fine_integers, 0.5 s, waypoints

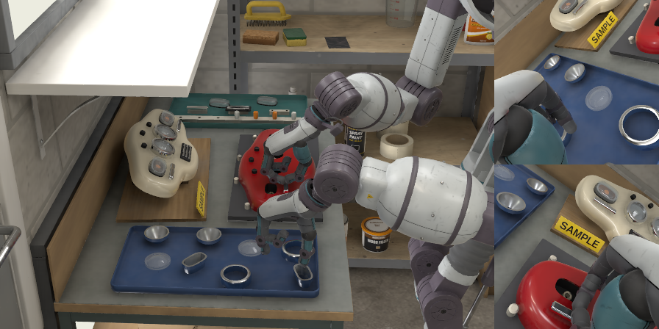R 461 84 56, 0 -1 -100, 100 -4 0, 0, tips 24 49 133, 28 64 134, 9 54 90. L 457 386 69, -1 0 -100, -90 43 1, 41, tips 22 -16 153, 21 -100 155, 8 -54 93. Base. Camera 451 1592 925, 6 -88 -48, -100 -6 -1
46050,8371,5569,22583,21744,-72,0,2399,4920,13263,2809,6380,13410,885,5377,8981,45677,38582,6851,16796,-26510,-69,4120,2154,-1553,15350,2150,-10004,15473,843,-5424,9339,0,0,0

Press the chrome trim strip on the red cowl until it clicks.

45842,8335,2867,22608,21737,-95,31,2695,6791,12183,3130,4709,12344,890,5380,8212,45660,38605,6836,16829,-26562,-50,4174,2167,-1601,15347,2139,-10014,15473,845,-5425,9431,-2,-21,1
